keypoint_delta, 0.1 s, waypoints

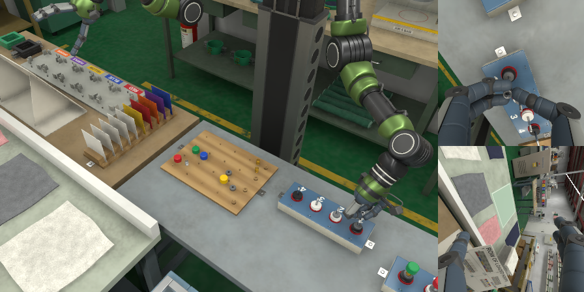R -480 495 993, -71 44 -55, -34 -90 -27, 126, tips 0 -75 146, 12 74 147, -12 74 147. L 366 809 567, 0 100 0, -92 0 -40, 0, tips 0 9 130, 12 -7 130, -12 -9 131. Base. Camera 897, -1 69 72, 100 1 0

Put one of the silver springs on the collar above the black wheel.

R499500501i500500500m500500500 L500513500500500500500500500t500498499i500501500m500503498 B500500500
